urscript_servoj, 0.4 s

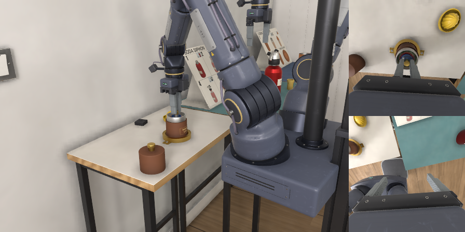R joints -1 -12 11 105 -17 90 13, 298 -249 1135, 0 0 -100, 0 -100 0, 110. L joints -21 28 -3 110 -23 51 42, 410 112 927, -1 0 -100, 14 -99 0, 15. Torso joints 495. Base. Camera -310 866 1277, 65 -68 -34, -73 -68 -4
servoj([-0.0226, -0.2013, 0.1903, 1.8393, -0.3039, 1.5747, 0.2193]) # right
rq_move(0) # right
servoj([-0.3673, 0.4904, -0.0472, 1.9123, -0.3970, 0.8983, 0.7404]) # left
rq_move(219) # left
set_torso([0.495])
set_base([0.000, 0.000, 0.0000])

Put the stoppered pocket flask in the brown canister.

servoj([-0.0225, -0.2000, 0.1902, 1.8387, -0.3041, 1.5745, 0.2193]) # right
servoj([-0.3664, 0.4928, -0.0476, 1.9124, -0.3972, 0.8959, 0.7404]) # left
rq_move(196) # left
set_base([0.000, 0.000, -0.0001])
